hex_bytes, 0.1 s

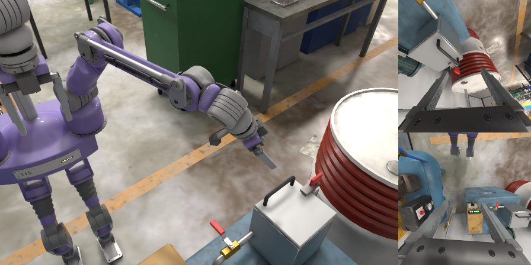R -318 453 513, 0 100 0, 87 0 49, 80. L 188 657 622, 52 82 23, -22 -13 97, 80. Camera 1717, 0 68 73, 100 0 0

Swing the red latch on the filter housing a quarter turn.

8008008008008008000007FA7B98B47C07C6750000
